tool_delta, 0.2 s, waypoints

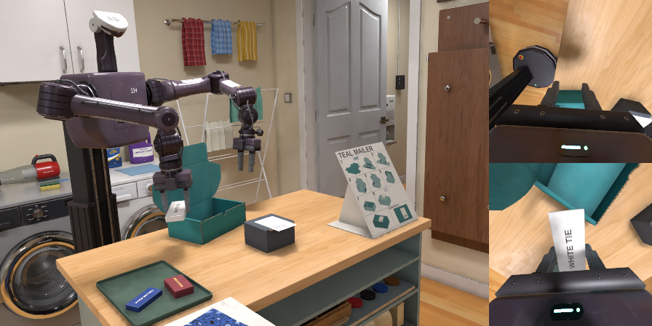R -229 380 1224, 4 100 5, 100 -4 1, 54. L -13 345 1614, -9 99 -10, 74 0 -67, 44. Base. Camera 1366, -1 20 98, 100 5 0

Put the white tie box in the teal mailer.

R557525507498501468487 L500500500500500500500 B500500500
